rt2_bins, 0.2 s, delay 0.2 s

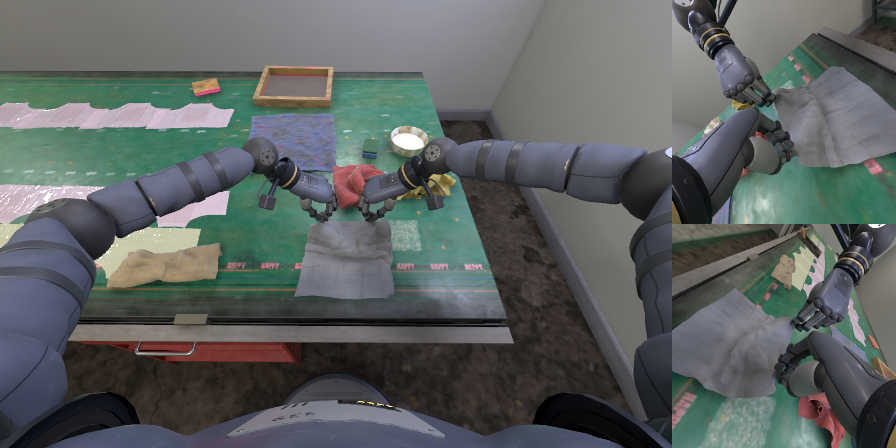R 538 -98 936, 0 4 -100, 4 100 4, 0, tips 15 45 122, 23 55 124, 6 51 122, -10 43 56, -22 42 51. L 539 41 936, 0 -3 -100, -4 100 -3, 0, tips 14 -42 123, 23 -53 124, 6 -52 123, -10 -43 56, -22 -42 51. Base. Head 0 55. Camera 123 0 1499, 57 0 -82, 0 -100 0

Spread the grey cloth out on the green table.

0 137 128 118 128 128 128 255 128 128 128 128 128 128 128 128 128 128 128 128 128 128 128 137 128 118 128 128 128 254 128 128 128 128 128 128 128 128 128 128 128 128 128 128 128 128 128 128 128 128
